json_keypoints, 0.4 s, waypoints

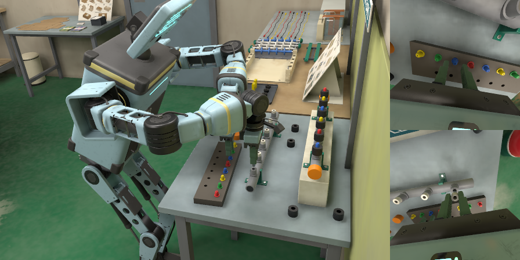R 564 -172 134, 0 0 -100, 5 -100 0, 17. L 443 -36 65, 1 1 -100, 5 -100 -1, 30. Base. Camera 773 -1207 855, -32 81 -49, 94 33 -8
{"right": {"points": [563.5, -171.6, 254.3, 562.7, -153.3, 134.2, 564.5, -190.4, 134.3]}, "left": {"points": [442.2, -37.3, 185.3, 444.3, -61.5, 65.1, 441.7, -11.4, 65.5]}, "base": [0.0, 0.0, 0.000]}

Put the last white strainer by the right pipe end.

{"right": {"points": [563.5, -171.5, 252.2, 562.4, -155.0, 132.2, 563.9, -188.1, 132.2]}, "left": {"points": [443.3, -35.8, 183.3, 444.2, -61.2, 63.3, 441.6, -11.1, 63.2]}, "base": [0.1, 0.2, 0.000]}
